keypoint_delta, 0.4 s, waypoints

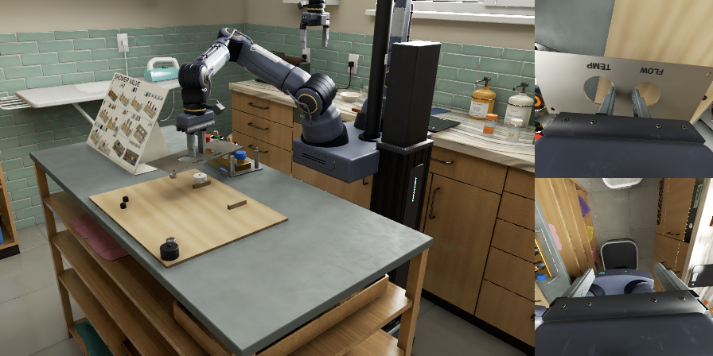R 188 197 1863, 0 100 0, 76 0 65, 110. L -206 449 1283, 0 100 0, -61 0 -80, 28. Base. Camera 563, 0 38 92, 100 -1 0

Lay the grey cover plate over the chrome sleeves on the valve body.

R500500500500500500500500500 L514491559506500530495500473 B500500500
